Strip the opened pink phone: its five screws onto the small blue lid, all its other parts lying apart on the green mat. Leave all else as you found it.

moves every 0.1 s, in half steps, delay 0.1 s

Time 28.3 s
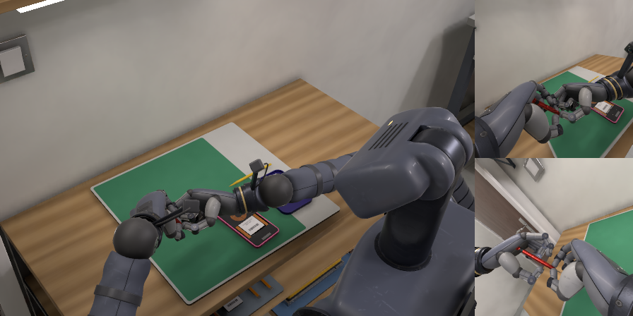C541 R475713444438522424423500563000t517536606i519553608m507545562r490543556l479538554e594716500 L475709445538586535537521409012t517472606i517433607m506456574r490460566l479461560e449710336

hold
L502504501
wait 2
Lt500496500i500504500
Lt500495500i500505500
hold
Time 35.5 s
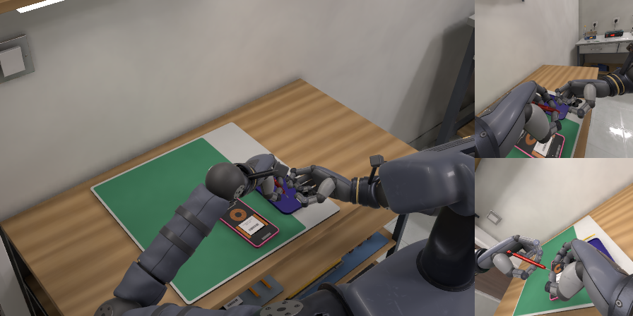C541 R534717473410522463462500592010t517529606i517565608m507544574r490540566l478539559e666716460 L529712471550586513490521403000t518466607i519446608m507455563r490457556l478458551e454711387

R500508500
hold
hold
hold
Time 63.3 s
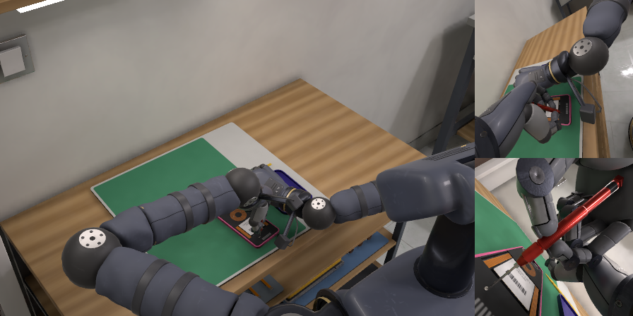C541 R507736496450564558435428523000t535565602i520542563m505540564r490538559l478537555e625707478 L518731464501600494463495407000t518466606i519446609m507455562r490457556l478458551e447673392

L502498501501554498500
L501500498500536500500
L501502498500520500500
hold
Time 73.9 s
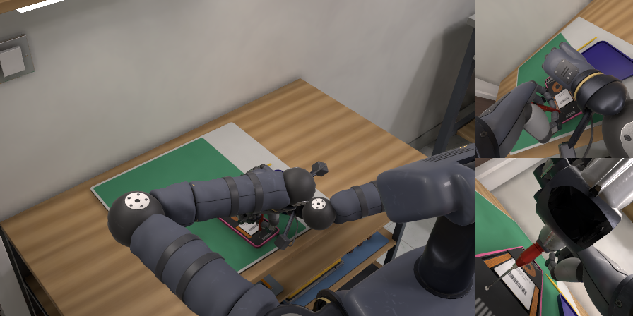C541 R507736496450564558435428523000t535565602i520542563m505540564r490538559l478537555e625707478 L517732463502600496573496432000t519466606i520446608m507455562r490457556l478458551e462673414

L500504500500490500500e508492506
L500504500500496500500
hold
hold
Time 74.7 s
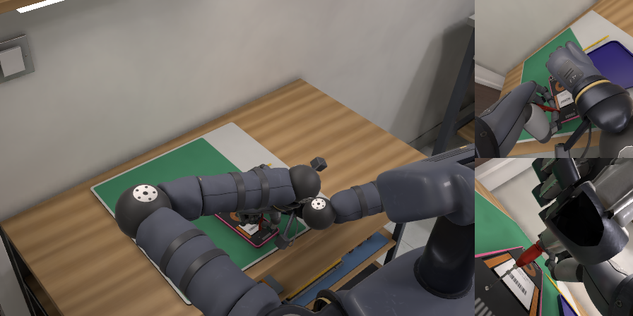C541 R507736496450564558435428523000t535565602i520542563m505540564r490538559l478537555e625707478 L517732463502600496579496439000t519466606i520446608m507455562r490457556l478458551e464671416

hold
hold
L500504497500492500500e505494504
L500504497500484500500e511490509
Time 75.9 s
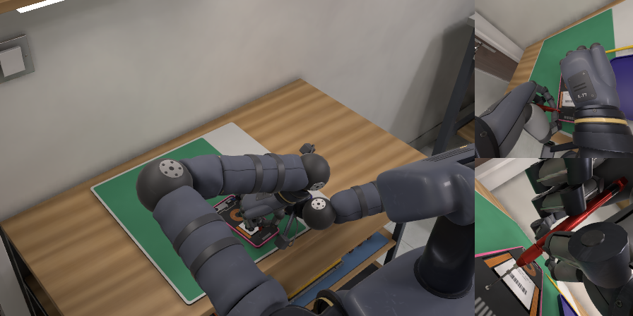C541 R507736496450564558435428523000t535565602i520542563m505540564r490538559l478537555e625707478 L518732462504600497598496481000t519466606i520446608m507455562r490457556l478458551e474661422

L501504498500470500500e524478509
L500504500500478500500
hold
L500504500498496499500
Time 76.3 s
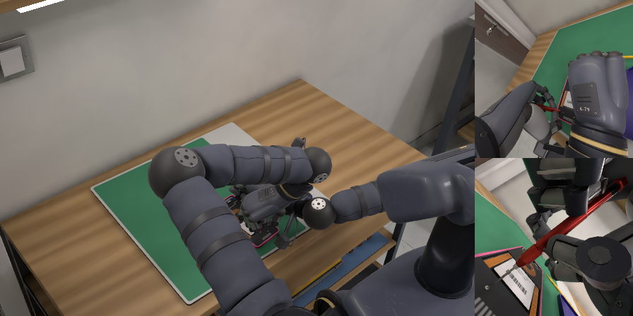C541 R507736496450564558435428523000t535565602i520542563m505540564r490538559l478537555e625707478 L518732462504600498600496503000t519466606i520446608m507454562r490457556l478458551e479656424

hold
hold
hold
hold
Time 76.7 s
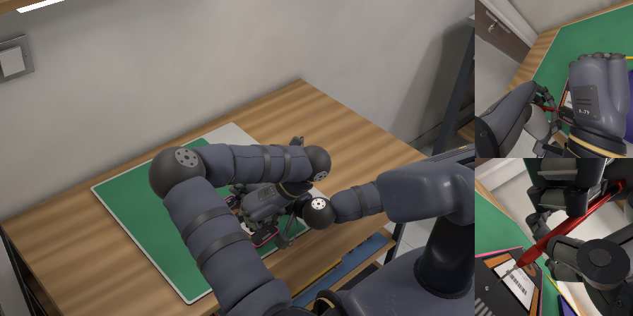C541 R507736496450564558435428523000t535565602i520542563m505540564r490538559l478537555e625707478 L518732462505600498600496505000t519466606i520446608m507454562r490457556l478458551e479657424

hold
L498502499e506486499
L498500499e507480498
L501498498e510478498
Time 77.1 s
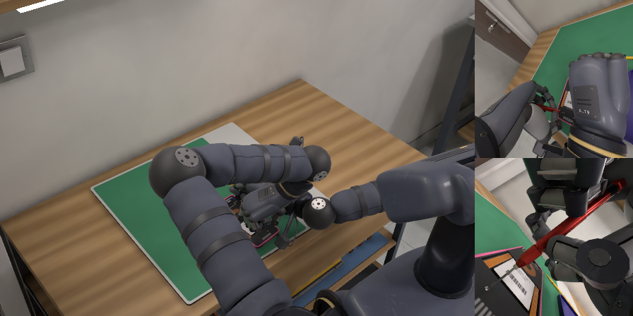C541 R507736496450564558435428523000t535565602i520542563m505540564r490538559l478537555e625707478 L518732462505600498600495505000t519466606i520446608m507454562r490457556l478458551e479655424

L501496498500502500500e510480498
L500494500502516501500
L499496502500532500500
L496498502500554500500
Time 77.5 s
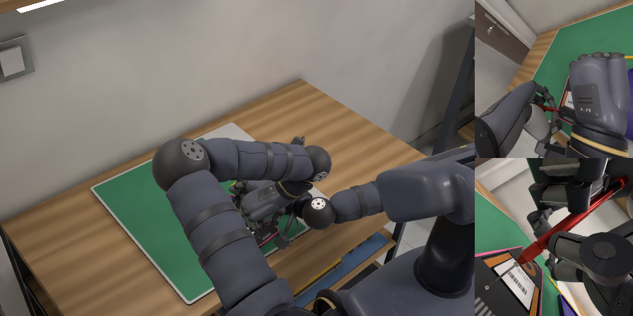C541 R507736496450564558435428523000t535565602i520542563m505540564r490538559l478537555e625707478 L518731462504600498600496499001t519466606i520446608m507454562r490457556l478458551e480651423

L496498502501576498500
L497498503501592498500
L499500504500600500500
L499500504500604500500
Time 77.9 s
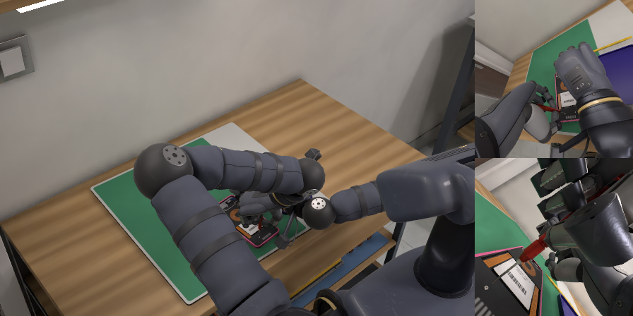C541 R507736496449564558435428523000t535565602i520542563m505540564r490538559l478537555e625707478 L517731463503600496586495449001t519466606i520446608m507454562r490457556l478458551e472650417

L500500503500604500500e434508432
L500498503501604498500
L502498504501602498500e447512433
L502500504501594498500
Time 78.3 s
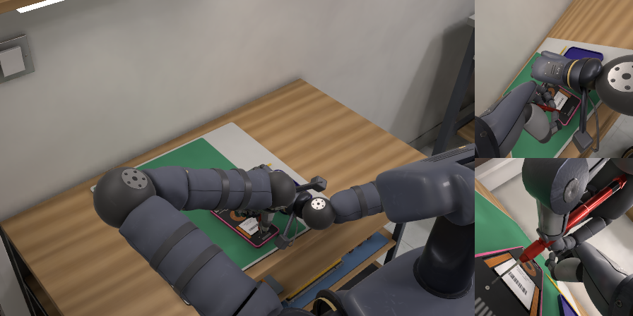C541 R507736496450564558435428523000t535565602i520542563m505540564r490538559l478537555e625707478 L517731464499600495524495403001t519466606i520446608m507454562r490457556l478458551e459652403

L503500503500584500500
L503500503500576500500e486498476
L502498504500570500500
L502498504501564498500e488524493
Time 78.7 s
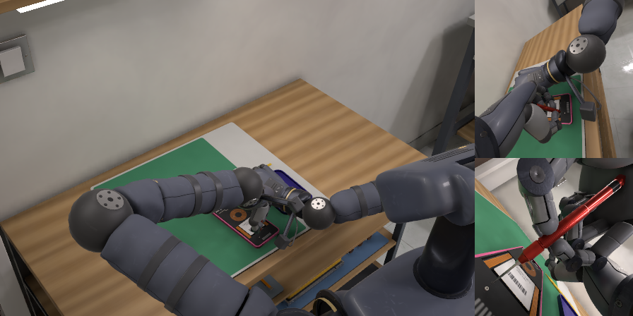C541 R507736496450564558435428523000t535565602i520542563m505540564r490538559l478537555e625707478 L518731464496600496460495408000t519466606i520446608m507454562r490457556l478458551e453653394

L502500501501552498500
L500500500501536498500
L501500498500518500500
L501500498500506500500
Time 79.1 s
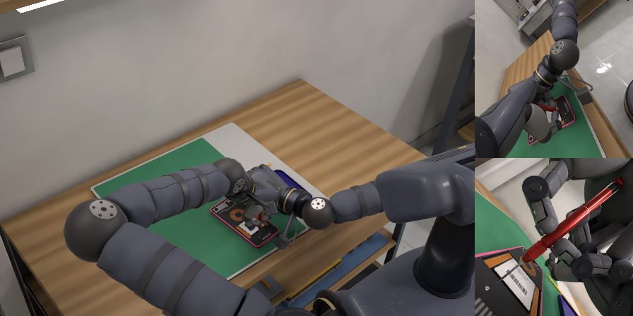C541 R506736496450564558435428523000t535565602i520542563m505540564r490538559l478537555e625707478 L518731465496600499429496430000t519466606i520446608m507454562r490457556l478458551e451658393

hold
hold
L500500500500502500500
L501500498499512502500
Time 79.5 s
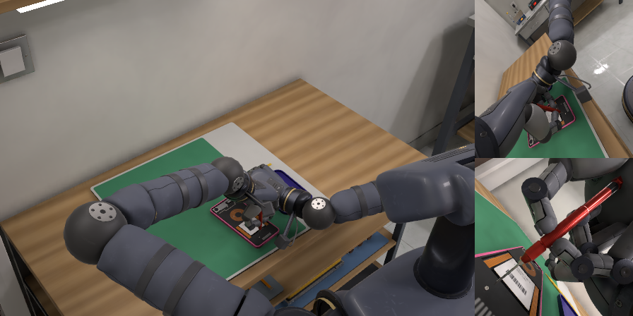C541 R507736496450564558435428523000t535565602i520542563m505540564r490538559l478537555e625707478 L518731465496600499427496432000t519466606i520446608m507454562r490457556l478458551e451659393

L504498495500524503500
L503498497500540503500
L501500498500554500500
L503502500500566500500e505538525
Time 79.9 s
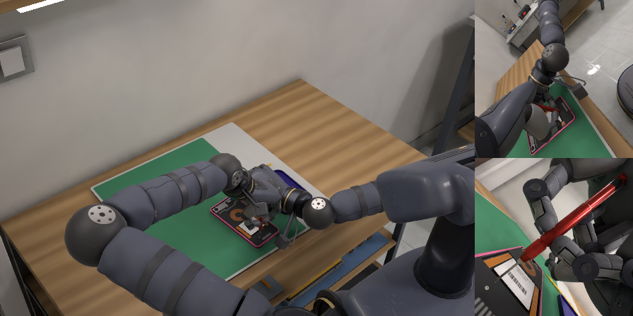C541 R507736496450564558435428523000t535565602i520542563m505540564r490538559l478537555e625707478 L518731464494600500416495446000t519466606i520446608m507454562r490457556l478458551e450662394

L503500500500570500500
L504498498500566500500
L503500497500556500500e519520534
L501500498500542500500
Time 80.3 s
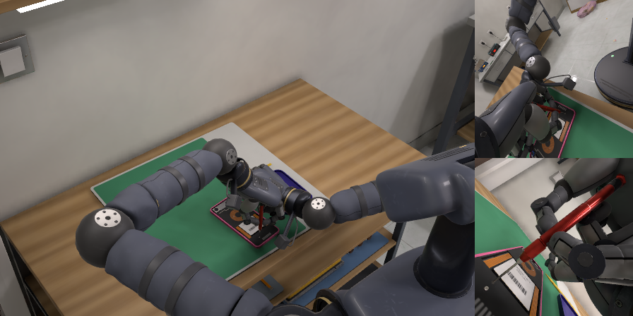C541 R507736496450564558435428523000t535565602i520542563m505540564r490538559l478537555e625707478 L519731464495600502400495493000t519466606i520446608m507454562r490457556l478458551e452670401

L500500500500528500500
L500500500500510500500
L500500500500496500500
L500500500500490500500
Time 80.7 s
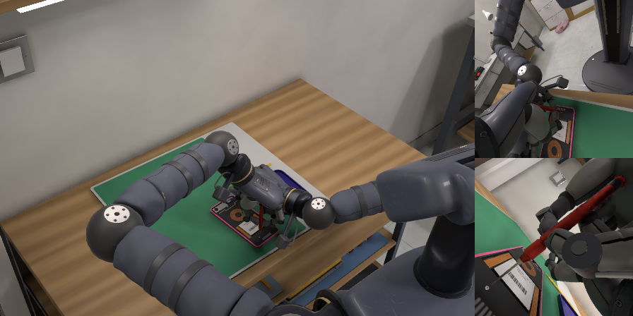C541 R507736496450564558435428523000t535565602i520542563m505540564r490538559l478537555e625707478 L519731464496600503401495514000t519466606i520446608m507454562r490457556l478458551e455672405

L500502500500490500500
hold
hold
L500502500
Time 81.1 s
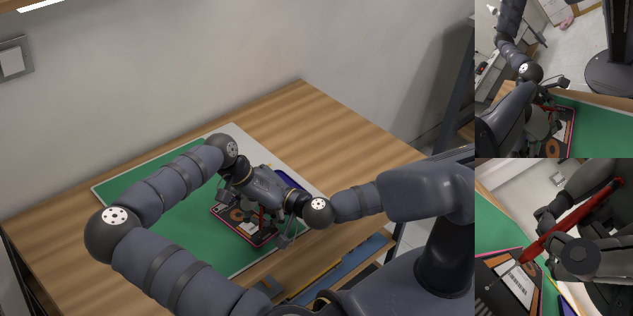C541 R507736496450564558435428523000t535565602i520542563m505540564r490538559l478537555e625707478 L519731464496600503400495509000t519466606i520446608m507454562r490457556l478458551e454672404

hold
L500502500
L500502500
L500502500
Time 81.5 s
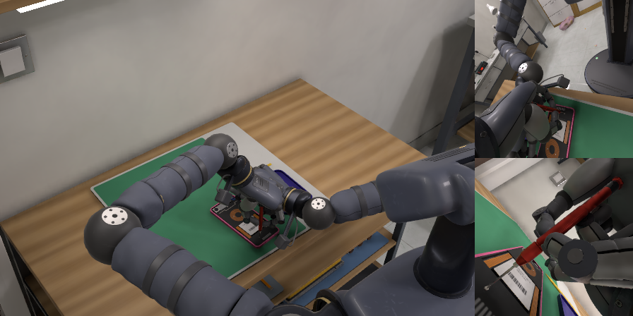C541 R507736496450564558435428523000t535565602i520542563m505540564r490538559l478537555e625707478 L519732464496600503400495509000t519466606i520446608m507454562r490457556l478458551e454672404

hold
hold
hold
L500498500500498500500
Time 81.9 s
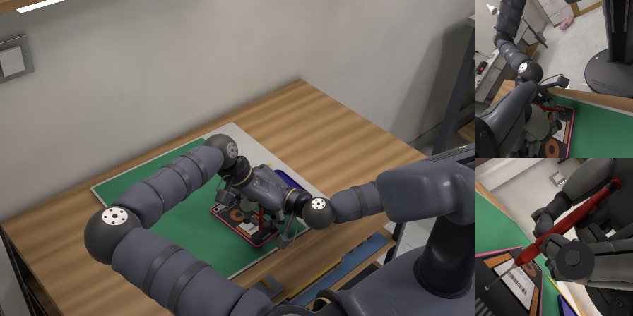C541 R507736496450564558435428523000t535565602i520542563m505540564r490538559l478537555e625707478 L519732464496600503400495509000t519466606i520446608m507454562r490457556l478458551e454672404

L499496502500496503500
L499496502500496503500e500486497
L500498500500496500500t499495497
hold
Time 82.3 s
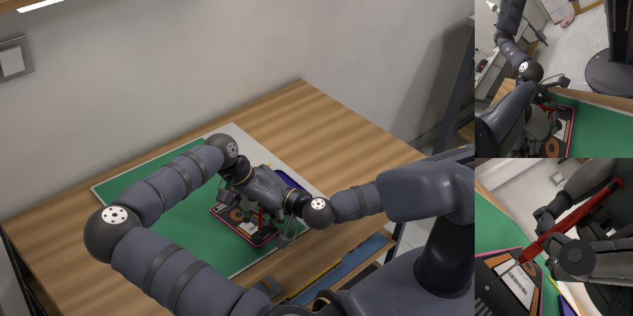C541 R507736496450564558435428523000t535565602i520542563m505540564r490538559l478537555e625707478 L519731464494600503400494506000t519466606i520446608m507454562r490457556l478458551e454671403

hold
L500502500
hold
L501502498
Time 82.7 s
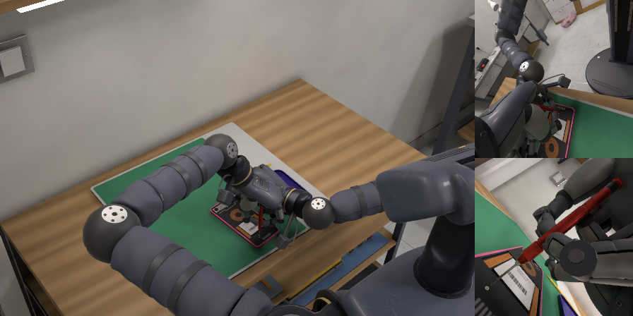C541 R507736496450564558435428523000t535565602i520542563m505540564r490538559l478537555e625707478 L519732464495600503400495505000t518466606i520446608m507454562r490457556l478458551e454670403

L501502498
L500502500
hold
hold
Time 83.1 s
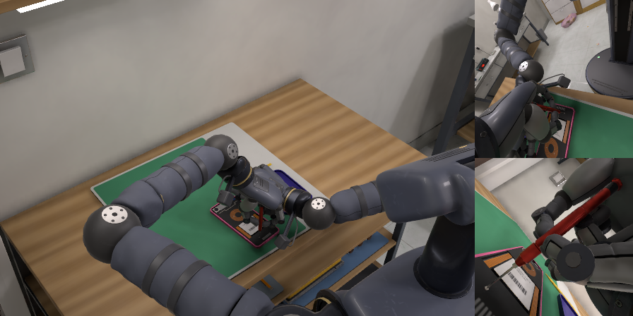C541 R507736496450564558435428523000t535565602i520542563m505540564r490538559l478537555e625707478 L519732464495600503400495505000t518466606i520446608m507454562r490457556l478458551e454671403

hold
L500504500500496500500
L500504500500490500500
L499504502500482500500
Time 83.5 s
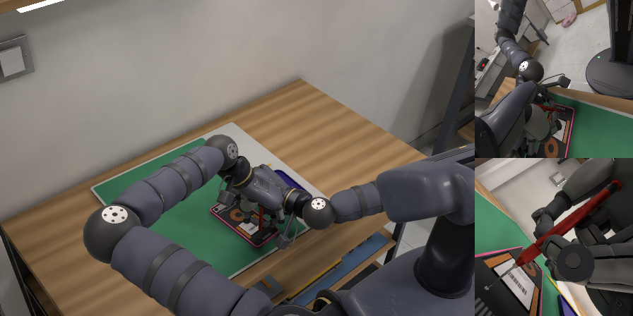C541 R507736496450564558435428523000t535565602i520542563m505540564r490538559l478537555e625707478 L519732464495600503400495504000t518466606i520446608m507454562r490457556l478458551e454671403

L499504502500478500500
L497504500500476500500
L498504499500476500500
L500504500500476500500
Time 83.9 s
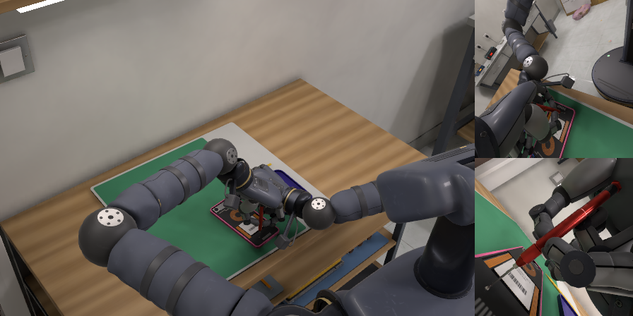C541 R507736496450564558435428523000t535565602i520542563m505540564r490538559l478537555e625707478 L519732464494600502401495489000t518466606i520446608m507454562r490457556l478458551e452670401

L499504502500476500500e495486488
L497504500500476500500
L498504499500476500500
L500504500500476500500
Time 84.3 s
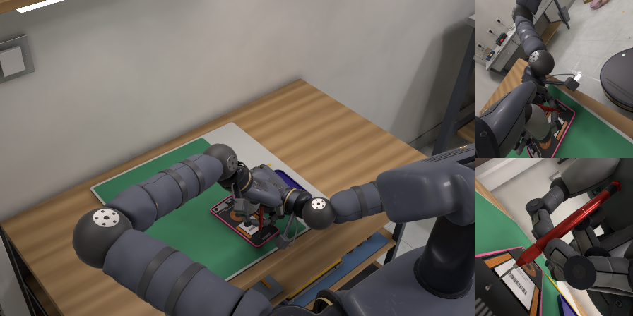C541 R507736496450564558435428523000t535565602i520542563m505540564r490538559l478537555e625707478 L519732464494600501404495472000t518466606i520446608m507454562r490457556l478458551e451667398

L497504500500476500500
L497504500500476500500
L500504500500476500500
L500504500500476500500e501478493
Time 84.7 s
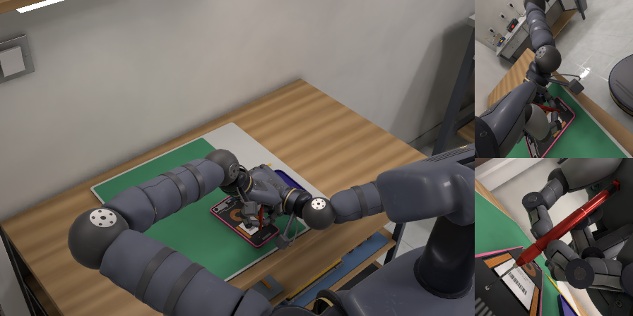C541 R507736496450564558435428523000t535565602i520542563m505540564r490538559l478537555e625707478 L519732464494600500411495455000t518466606i520446608m507454562r490457556l478458551e450665396

L498504499500476500500
L498504499500478500500
L498504499500478500500
L500504500500480500500
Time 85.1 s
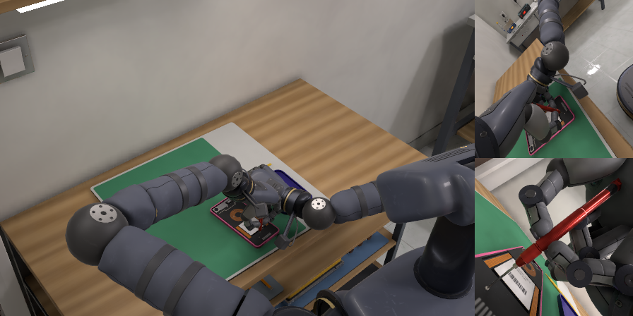C541 R507736496450564558435428523000t535565602i520542563m505540564r490538559l478537555e625707478 L518732464494600499420495440000t518466606i520446608m507454562r490457556l478458551e451660395

L500504500500486500500
hold
hold
L500504500500494500500
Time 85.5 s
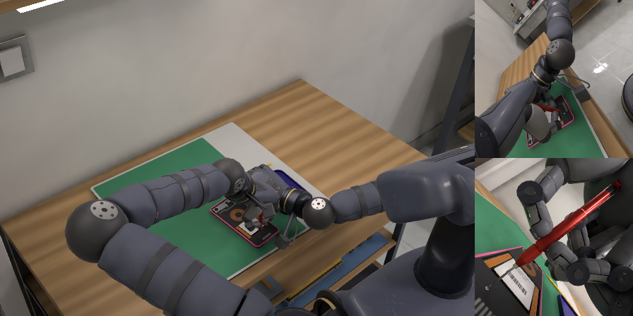C541 R507736496450564558435428523000t535565602i520542563m505540564r490538559l478537555e625707478 L518732464495600499427495432000t518466606i520446608m507454562r490457556l478458551e451658394

L500504500500488500500
L498504499500480500500e507480501
L498504499500476500500
L500504500500474500500
